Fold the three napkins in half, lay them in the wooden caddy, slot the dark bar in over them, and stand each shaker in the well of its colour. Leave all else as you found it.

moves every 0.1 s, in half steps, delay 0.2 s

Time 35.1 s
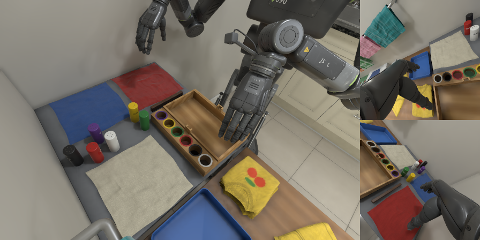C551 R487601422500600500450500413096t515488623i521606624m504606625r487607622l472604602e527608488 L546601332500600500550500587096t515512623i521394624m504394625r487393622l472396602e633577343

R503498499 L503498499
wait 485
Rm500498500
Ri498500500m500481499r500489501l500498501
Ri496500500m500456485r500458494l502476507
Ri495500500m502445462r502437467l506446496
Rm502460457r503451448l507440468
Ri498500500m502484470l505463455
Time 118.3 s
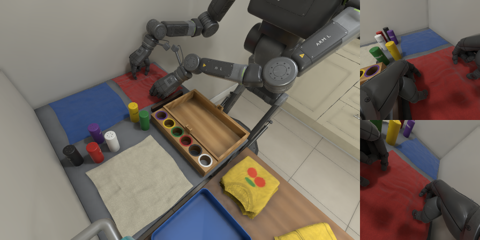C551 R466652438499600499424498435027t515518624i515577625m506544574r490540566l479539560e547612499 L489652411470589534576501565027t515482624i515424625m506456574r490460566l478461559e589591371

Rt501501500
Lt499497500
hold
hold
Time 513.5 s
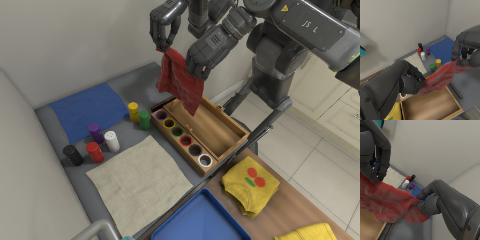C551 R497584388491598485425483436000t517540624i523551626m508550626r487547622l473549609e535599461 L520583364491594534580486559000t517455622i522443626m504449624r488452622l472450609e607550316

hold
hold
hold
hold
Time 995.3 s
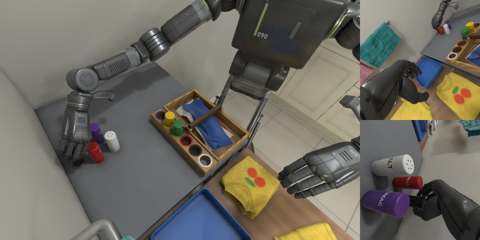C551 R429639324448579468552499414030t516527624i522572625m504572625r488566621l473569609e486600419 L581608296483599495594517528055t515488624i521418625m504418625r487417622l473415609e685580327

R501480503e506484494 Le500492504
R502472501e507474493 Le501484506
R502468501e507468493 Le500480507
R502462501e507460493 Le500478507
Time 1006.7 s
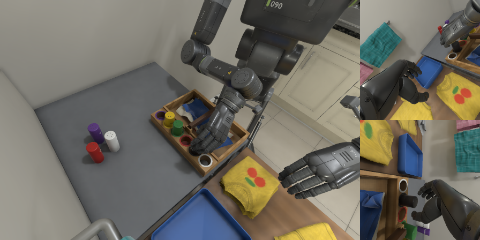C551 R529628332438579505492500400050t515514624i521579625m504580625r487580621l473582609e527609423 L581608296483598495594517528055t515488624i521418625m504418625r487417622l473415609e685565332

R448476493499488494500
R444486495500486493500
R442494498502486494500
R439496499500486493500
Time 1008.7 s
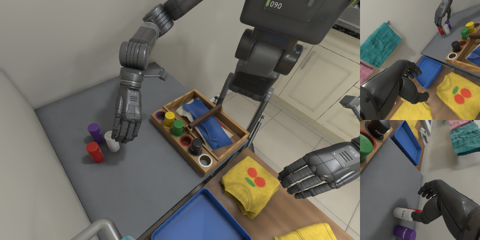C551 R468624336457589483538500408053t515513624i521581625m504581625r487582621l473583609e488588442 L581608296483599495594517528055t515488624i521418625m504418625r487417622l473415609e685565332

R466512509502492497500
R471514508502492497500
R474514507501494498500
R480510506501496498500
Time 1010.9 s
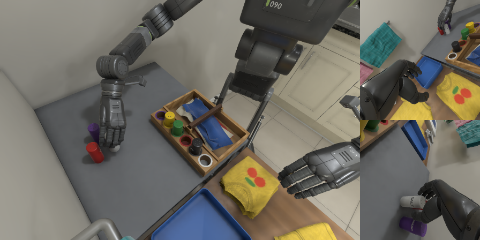C551 R456638338462591481546501411049t515515624i521579625m504580625r487580621l473582609e488587439 L581608296483599495594517528055t515488624i521418625m504418625r487417622l473415609e685565332

Rt500503500i500498500m500498500r500497500l500497500
R501498503i500499500m501500500
Rt500508500i500496500m500499500r500497500l500497500
Rt500501500i500499500
Rt500505500i500497500m500498500r500497500l500497500
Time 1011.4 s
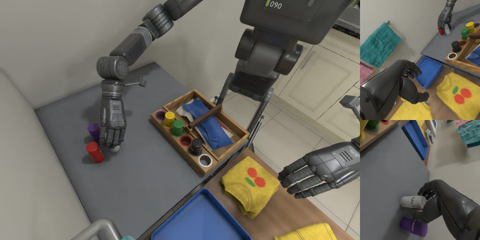C551 R456638338462591481546500411047t515516624i521578625m504578625r487578621l473580609e488587439 L581608296483599495594517528055t515488624i521418625m504418625r487417622l473415609e685565332

Rt499500500r500498500
Rt500501500i500499500m500500501r500498500
Rt500506499i500497500m500498500
Rt500502500i500497500m500496500r500497500l500497500
Ri500497500m500495500
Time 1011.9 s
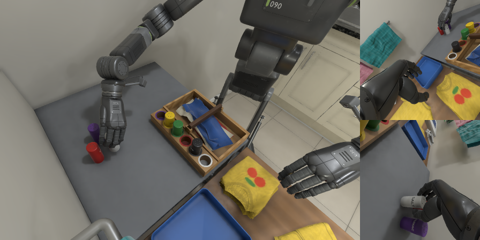C551 R456638338462591481546500411040t515520624i521575625m504577625r488575621l473577609e488587439 L581608296483599495594517528055t515488624i521418625m504418625r487417622l473415609e685565332

Rt500501500i500499500m500499500
Rt501508499i500496500m500499500
Rt501513497i500493499m500498499r500497500l500497500
Rt501513497m500497499r500496500l500496500
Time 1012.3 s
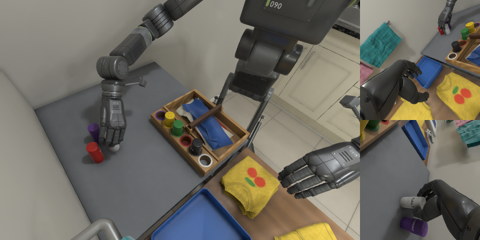C551 R456638338462591481546500411034t515523624i521572625m504573625r488572621l473574609e488587439 L581608296483599495594517528055t515488624i521418625m504418625r487417622l473415609e685565332

Ri499491498m500496499r500496500l500496500
Rr500497500
hold
Ri500491498
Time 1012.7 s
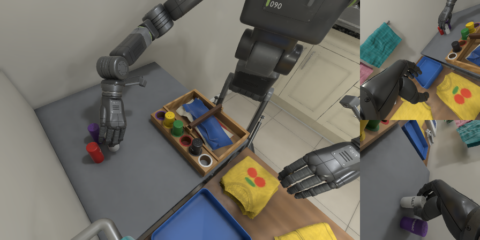C551 R456638338462591481546500411030t515527623i521572625m504572625r488568621l473570609e488587439 L581608296483599495594517528055t515488624i521418625m504418625r487417622l473415609e685565332

hold
hold
hold
hold
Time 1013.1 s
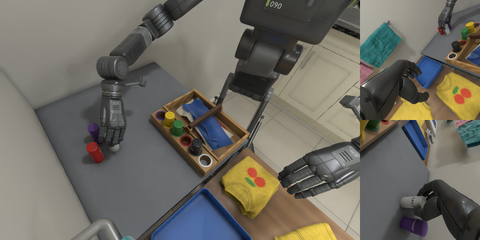C551 R456638338462591481546500411030t515527624i521571625m504572625r488567621l473569609e488587439 L581608296483599495594517528055t515488624i521418625m504418625r487417622l473415609e685565332

R503496499
hold
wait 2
R503486502
R506474502
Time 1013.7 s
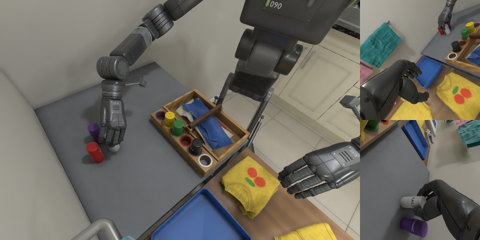C551 R456638338462591481546500411030t515527624i521571625m504572625r488567621l473569609e488587439 L581608296483599495594517528055t515488624i521418625m504418625r487417622l473415609e685565332

R509466501500502500500
R512464500
R518468497500504500500
R522472495500506500500
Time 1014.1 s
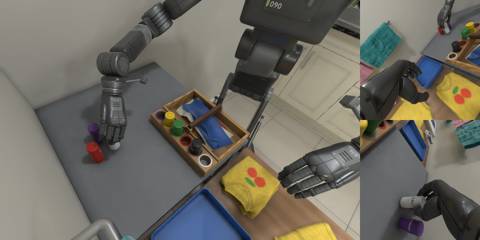C551 R457634338462591481545501411030t515527624i521571625m504572625r488567621l473569609e487586440 L581608296483599495594517528055t515488624i521418625m504418625r487417622l473415609e685565332

R534476488500508500500
R542474482500508500500
R554476475500510500500
R562476471498512499500
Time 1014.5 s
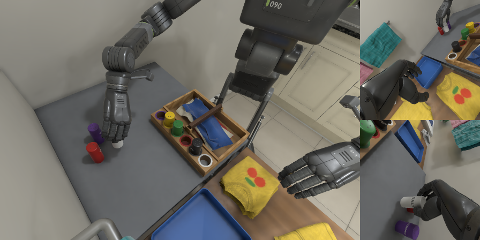C551 R462629336461591483541501409030t515527624i521571625m504572625r488567621l473569609e487586441 L581608296483599495594517528055t515488624i521418625m504418625r487417622l473415609e685565332

R570482469498514499500
R571484467499516502500
R574490469500516500500
R572492473500516500500
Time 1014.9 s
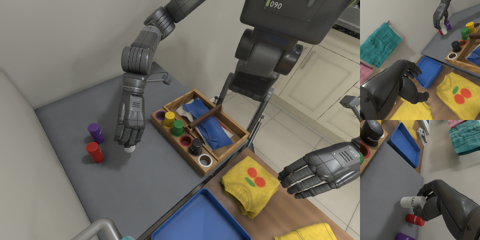C551 R475625330460591486533500406030t515527624i521571625m504572625r488567621l473569609e490588436 L581608296483599495594517528055t515488624i521418625m504418625r487417622l473415609e685565332

R574496476500514500500
R577496476500514500500
R578496474500516500500
R580496475499516502500
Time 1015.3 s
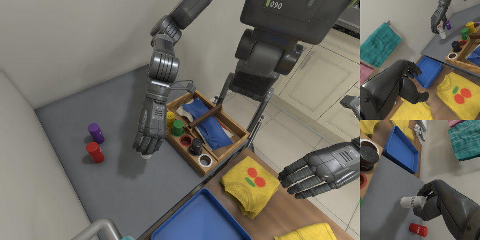C551 R489624324459591490523500403030t515527624i521571625m504572625r488567621l473569609e496592429 L581608296483599495594517528055t515488624i521418625m504418625r487417622l473415609e685565332

R581496478499516502500
R577496483500516500500
R575498486500514500500
R570498490500514500500
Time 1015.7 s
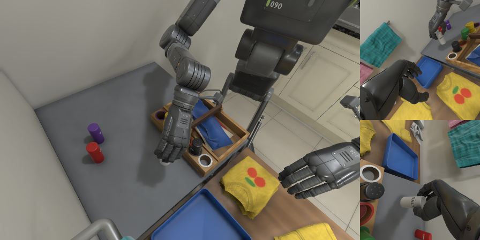C551 R505624319458590495512500401030t515527624i521571625m504572625r488567621l473569609e505597421 L581608296483599495594517528055t515488624i521418625m504418625r487417622l473415609e685565332

R567498495500514500500
R562498499500514500500
R556498505500512500500
R551500509500512500500
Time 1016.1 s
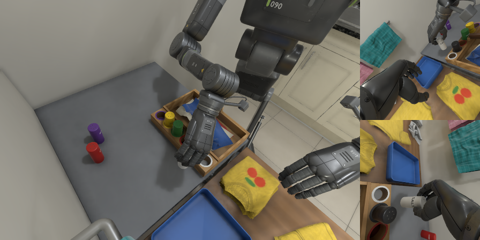C551 R519624317457590499502500400030t515527624i521571625m504572625r488567621l473569609e515599415 L582608296483598495594517528055t515488624i521418625m504418625r487417622l473415609e685565332

R546502513500512500500
R542504515500510500500
R537506516500508500500
R533508519500508500500
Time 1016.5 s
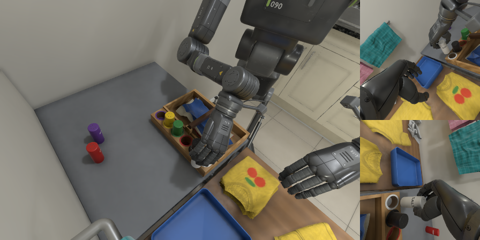C551 R530624319457590503493500400030t515527624i521571625m504572625r488567621l473569609e522602412 L582608296483598495594517528055t515488624i521418625m504418625r487417622l473415609e685565332

R529508518500508500500
R524506515500506500500e512504500
R512502510
R504500505
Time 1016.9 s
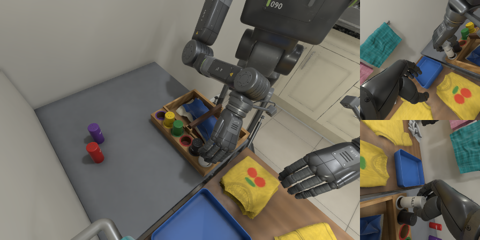C551 R536626322458590505488500401030t515527624i521571625m504572625r488567621l473569609e527604413 L582608296483598495594517528055t515488624i521418625m504418625r487417622l473415609e685565332

hold
hold
hold
Rt500511498m501498500
hold
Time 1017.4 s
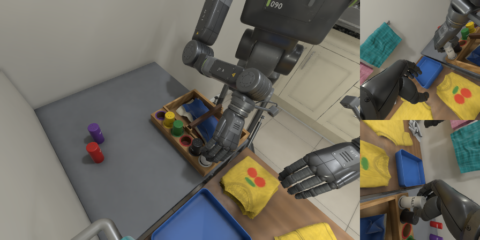C551 R537627323458590506487500401030t515527624i521571625m504572625r488567621l473569609e528604413 L581608296483598495594517528055t515488624i521418625m504418625r487417622l473415609e685565332

R498498503
Rt501512497i499490498m500496499r500499500l500498500
hold
hold
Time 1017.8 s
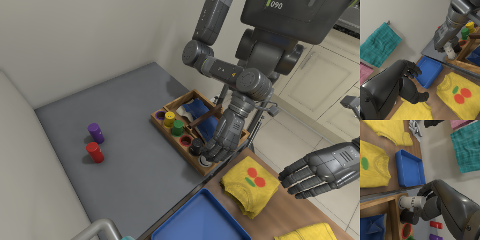C551 R537627323458590506487500401030t515527624i521571625m505572625r488567621l473569609e528604413 L582608296483598495594517528055t515488624i521418625m504418625r487417622l473415609e685565332

R498498503
hold
R498500503
R498502503
R498504503
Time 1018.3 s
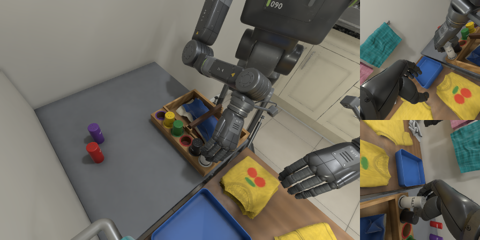C551 R537627323458590506487500401030t515527624i521571625m504572625r488566621l473568609e527604413 L582608296483598495594517528055t515488624i521418625m504418625r487417622l473415609e685565332

R498506503
R500508504
R501510503
R499506502
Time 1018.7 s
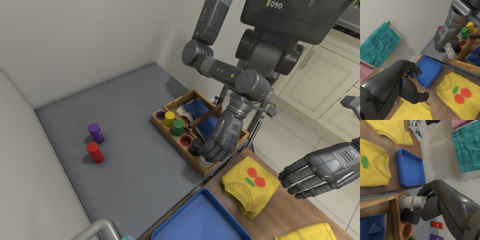C551 R537628323458590506487500401030t515527624i521571625m504572625r488566621l473568609e527604413 L582608296483598495594517528055t515488624i521418625m504418625r487417622l473415609e685565332

hold
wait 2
R501502503
R501506503
R501512503
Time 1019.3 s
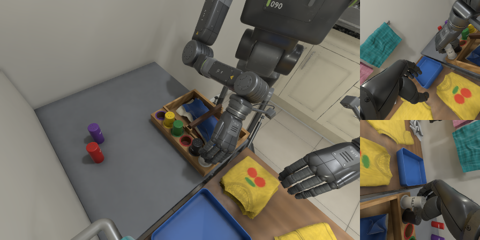C551 R537630323458590506487500401030t515527624i521571625m504572625r488566621l473568609e528605414 L582608296483598495594517528055t515488624i521418625m504418625r487417622l473415609e685565332

R498512503
R498514503
R498512503
R501512503
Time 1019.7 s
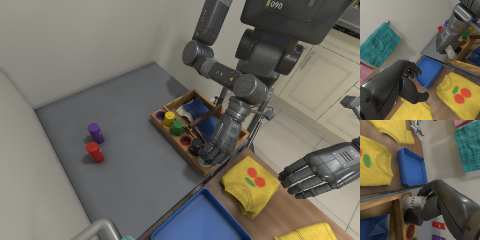C551 R537632323458590506487500401030t515527624i521571625m504572625r488566621l473568609e528605415 L582608296483598495594517528055t515488624i521418625m504418625r487417622l473415609e685565332

R501510503
R501508503
R499506502t502512497
hold
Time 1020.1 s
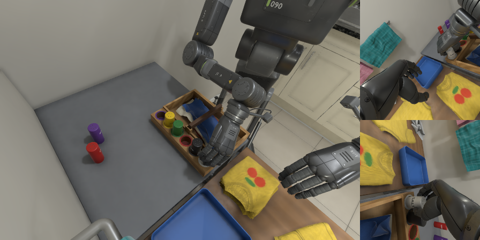C551 R537635323458590506487500401030t515527624i521571625m504572625r488566621l473568609e528606415 L582608296483598495594517528055t515488624i521418625m504418625r487417622l473415609e685565332

hold
hold
Rt501506499i500495499m500498500
Rt499500500i500499500m500501500
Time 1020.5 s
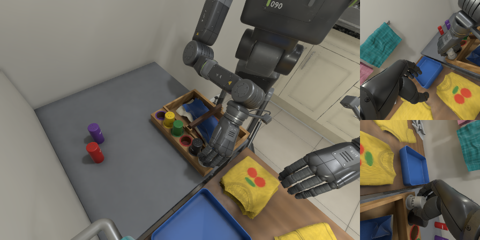C551 R537636323458590505487500401030t515526624i521571625m504572625r488566621l473568609e528606415 L582608296483598495594517528055t515488624i521418625m504418625r487417622l473415609e685565332

R500496504t500499500i500501500r500501500l500501500
Rt500499500i500502500m500502500r500502500l500502500
Rr500502500
hold
